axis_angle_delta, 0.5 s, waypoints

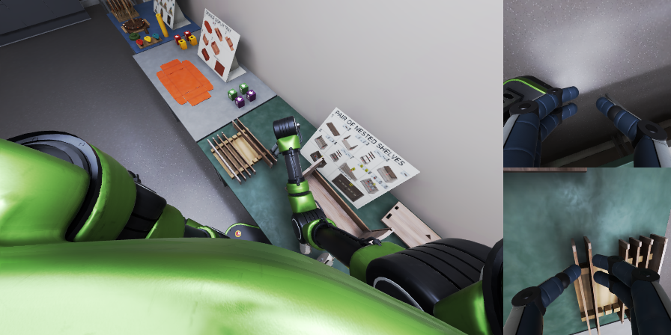R 519 -25 150, -8 19 -98, -73 65 19, 14, tips 0 -16 146, 12 15 146, -12 15 146. L 201 532 162, 1 18 -98, 89 45 10, 22, tips 0 20 145, 12 -19 147, -12 -19 147. Base. Camera 92 14 861, 41 9 -91, 21 -98 0

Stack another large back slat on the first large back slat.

right position: 10.3 15.6 -6.1; rotation: -0.38 -0.91 0.17 8.5; thumb: 0.0 0.0 0.0; index: 0.0 0.0 0.0; middle: 0.0 -0.1 0.0
left position: 0.0 0.0 0.0; gripper: 2.2; thumb: 0.0 0.0 0.0; index: 0.0 0.0 0.0; middle: 0.0 0.0 0.0
base: 0.0 0.0 0.0
